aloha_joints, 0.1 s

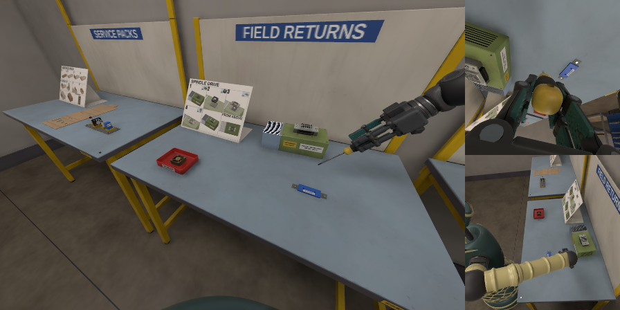R joints 158 33 12 102 3 -57 89, 709 -244 192, 4 61 -79, -100 5 -1, 31. Torso joints 412. Base. Camera 134 26 476, 77 24 -59, 30 -95 0
[2.757, 0.580, 0.203, 1.785, 0.054, -1.000, 1.559, 0.27, 0.412, 0.000, 0.000, 0.000]

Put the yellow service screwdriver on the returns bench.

[2.842, 0.698, 0.087, 1.944, 0.162, -0.806, 1.538, 0.15, 0.412, 0.000, 0.000, 0.000]
